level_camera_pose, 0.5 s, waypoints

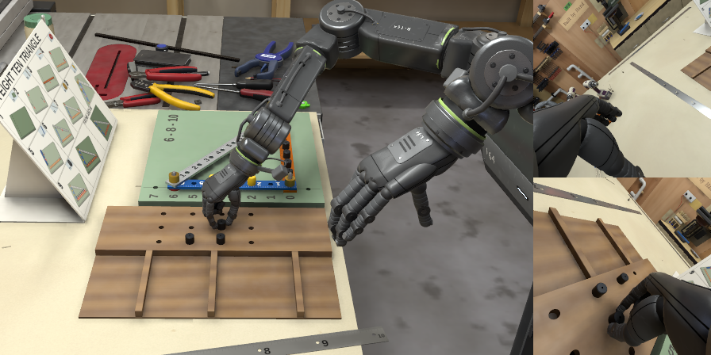R -61 797 1072, 0 100 0, -91 0 -40, 7, tips 13 25 105, 13 53 106, 5 37 62, -8 34 55, -18 33 50. L 137 435 593, 0 100 0, 98 0 18, 81, tips 13 10 103, 18 -89 104, 3 -90 105, -11 -90 102, -24 -88 86. Base. Camera 829, 2 54 84, 100 -3 0
R485699518500600500409500460007t500500500i500500500m500500500r500500500l500500500 L534609398500600500598500518081t500500500i500500500m500500500r500500500l500500500 B500500500

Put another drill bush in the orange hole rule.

R486690521500600500409500459000t502511496i502488496m500500496r500500497l501500497
